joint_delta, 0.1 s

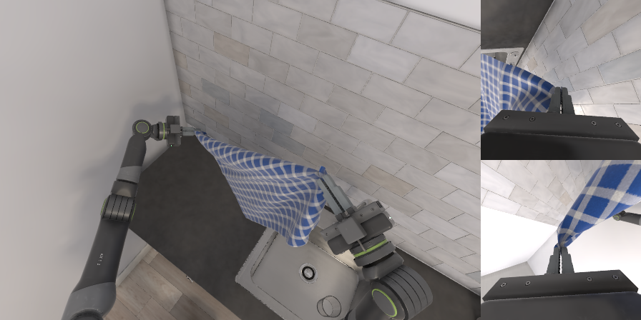R joints 88 25 84 72 -69 -49, 614 -51 852, 50 86 9, -55 39 -74, 3. L joints 67 48 32 92 -73 -95, 780 449 498, 73 -62 -28, 67 57 48, 2. Torso joints 760. Camera 313 -25 1267, 49 28 -83, 56 -83 6

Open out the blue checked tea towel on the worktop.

R472525530544483516502 L420500629499532541498
